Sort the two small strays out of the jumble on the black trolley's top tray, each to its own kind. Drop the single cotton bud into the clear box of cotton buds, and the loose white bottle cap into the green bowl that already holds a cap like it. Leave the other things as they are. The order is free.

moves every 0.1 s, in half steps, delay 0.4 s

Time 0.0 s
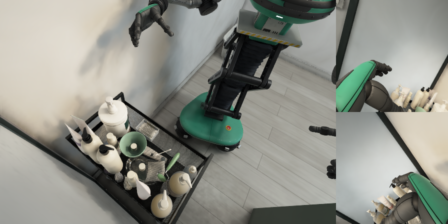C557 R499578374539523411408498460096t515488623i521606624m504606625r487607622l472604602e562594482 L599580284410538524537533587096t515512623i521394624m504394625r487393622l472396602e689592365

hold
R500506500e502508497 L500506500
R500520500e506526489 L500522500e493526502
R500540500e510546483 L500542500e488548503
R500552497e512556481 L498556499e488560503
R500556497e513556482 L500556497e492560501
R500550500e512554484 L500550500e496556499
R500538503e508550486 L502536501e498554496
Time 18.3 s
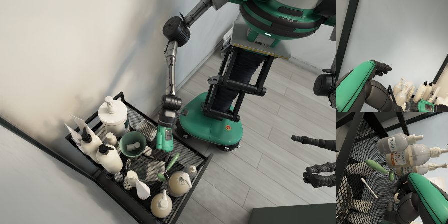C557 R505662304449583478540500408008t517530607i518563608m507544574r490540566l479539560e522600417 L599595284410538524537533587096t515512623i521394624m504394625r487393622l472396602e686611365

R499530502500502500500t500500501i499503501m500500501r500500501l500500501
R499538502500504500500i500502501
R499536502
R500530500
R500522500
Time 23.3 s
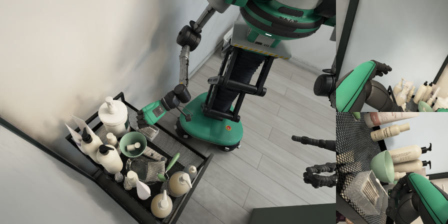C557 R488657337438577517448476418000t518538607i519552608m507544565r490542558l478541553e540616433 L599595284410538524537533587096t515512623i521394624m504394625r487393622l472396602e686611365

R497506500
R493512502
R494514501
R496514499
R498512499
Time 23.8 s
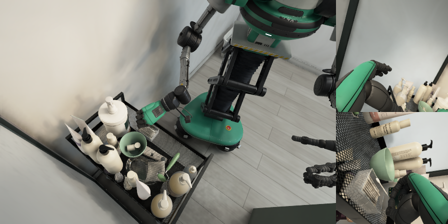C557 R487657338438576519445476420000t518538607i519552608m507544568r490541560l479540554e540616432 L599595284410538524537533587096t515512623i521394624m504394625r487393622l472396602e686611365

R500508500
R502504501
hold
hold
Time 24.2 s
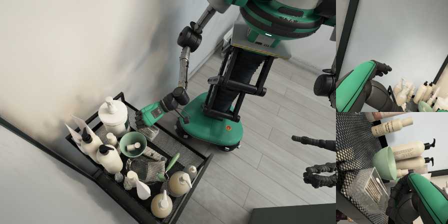C557 R486660338438576519446476420000t518538607i519552608m507544568r490541560l479540554e540616432 L599595284411538524537533587096t515512623i521394624m504394625r487393622l472396602e686611365

hold
Rt500502499i500498499r500500501
Rt500501500i500499500r500500501
Rt500499500i500501500r500500499
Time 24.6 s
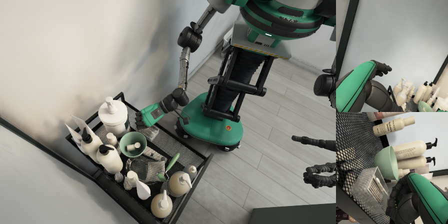C557 R486661338438576519446476420000t518538607i519552608m507544568r490541560l479540554e541616432 L599595284410538524537533587096t515512623i521394624m504394625r487393622l472396602e686611365

Rt500498500i500502500r500500499
Rt500496500i499505500m500500501r500500501l500500501
Rt500494500i499509500m500500502l500499502
Rt500496500i499507500r500500503l500499504
Rm499500502r500500503l501499503
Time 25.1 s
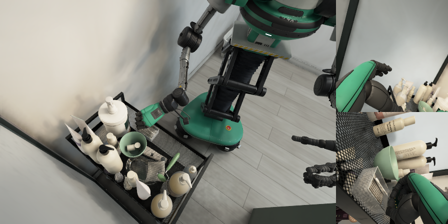C557 R486661338438576519446476420000t518538607i519552608m507544568r490541560l479540554e541616432 L599595284410538524537533587096t515512623i521394624m504394625r487393622l472396602e686611365

Rm499500504
Rm500500502r500500502l500500502
Rm500500502l500500501
Rm500500502
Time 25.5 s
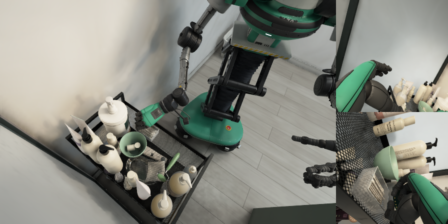C557 R486661338438576519446476420005t518532607i518561608m507544570r490541562l478539557e541616432 L599595284410538524537533587096t515512623i521394624m504394625r487393622l472396602e686611365

Rr500499501
hold
R500490500t500495501i500505500r500499501
R500476500t499490500i499511499
R502456504496498499500t498487500i498515499
R504440508492496497500t497486506i498516508
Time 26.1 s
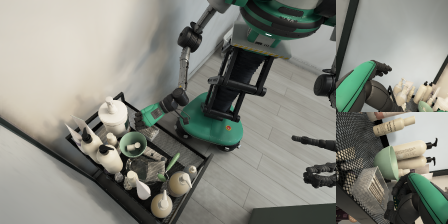C557 R486661338438576519446476420006t518532607i518562608m506543574r490541565l479539559e541616432 L599595284410538524537533587096t515512623i521394624m504394625r487393622l472396602e686611365

R506430515485494494500t497488508i498509508
R508430519476492489500i499506506e481490556
R512432524470490487500t499496503
R515430526466488485500
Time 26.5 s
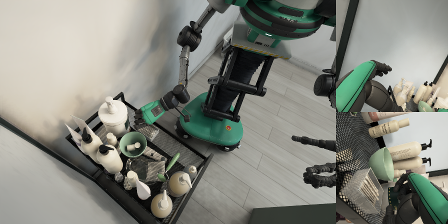C557 R486655338438577517446475420024t516520607i516575608m506544574r490540566l479539559e540616433 L599595284410538524537533587096t515512623i521394624m504394625r487393622l472396602e686611365

R517430530464486485500t501499500
R519434534462486484500
R519440534465488484500
R520446533468490486500
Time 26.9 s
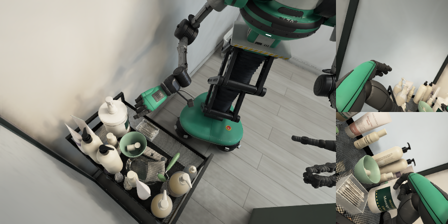C557 R489642341444583500449465421039t514510615i515584616m506544574r490540566l479539559e537614444 L599595284410538524537533587096t515512623i521394624m504394625r487393622l472396602e686611365

R518454529474490488500
R516464525477492490500
R513474520483494492500
R508482516488496496500
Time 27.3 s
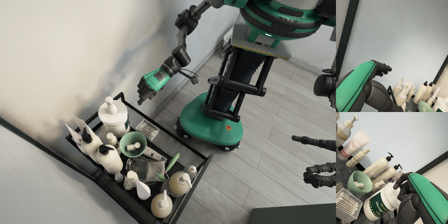C557 R493629347455585474452452427040t515509615i515584616m506544574r490540566l479539559e537610460 L599594284410538524537533587096t515512623i521394624m504394625r487393622l472396602e686611365

R506488509492496497500
hold
hold
hold
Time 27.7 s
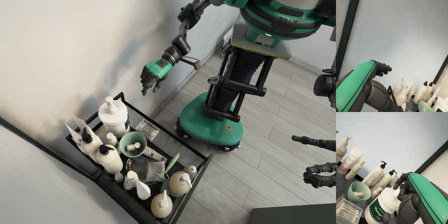C557 R497622351462583460452445432040t515509615i515584616m506544574r490540566l479539559e541608470 L599595284410538524537533587096t515512623i521394624m504394625r487393622l472396602e686611365

hold
hold
hold
hold
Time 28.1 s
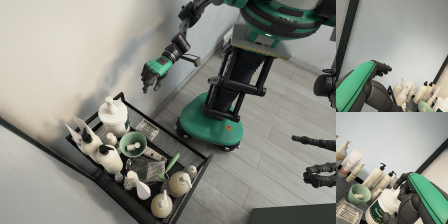C557 R497621352463583457453444432040t515509615i515584616m506544574r490540566l479539559e542607472 L599595284410538524537533587096t515512623i521394624m504394625r487393622l472396602e686611365

hold
hold
hold
hold
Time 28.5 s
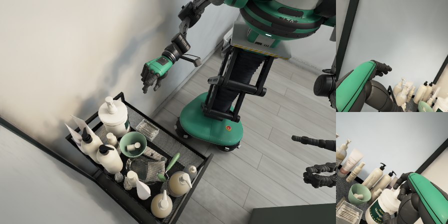C557 R497621351463583457453444432040t515509615i515584616m506544574r490540566l479539559e542607472 L599595284410538524537533587096t515512623i521394624m504394625r487393622l472396602e686611365

hold
hold
hold
hold
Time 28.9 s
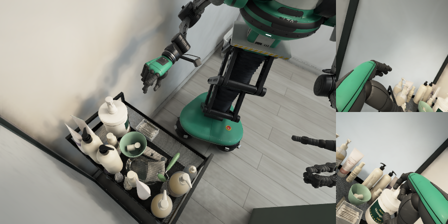C557 R497621351463583457453444432040t515509615i515584616m506544574r490540566l479539559e541607472 L599595284410538524537533587096t515512623i521394624m504394625r487393622l472396602e686611365

done
